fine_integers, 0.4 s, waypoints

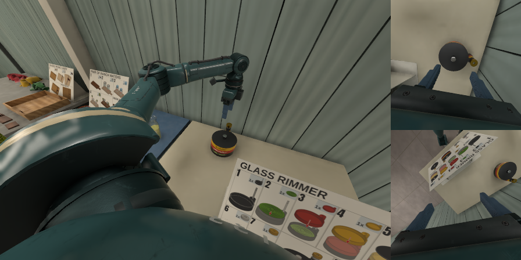R 478 -61 1342, 0 0 -100, 0 100 0, 110. L 533 360 1083, -1 1 -100, 94 33 -1, 70. Base. Head 50 41. Camera 84 64 1422, 49 57 -66, 76 -65 0
47825,-6070,134169,-1,-31414,-5,11000,53258,35970,108310,-18067,-25507,-55,7039,0,0,0,8666,7212

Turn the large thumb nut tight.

done
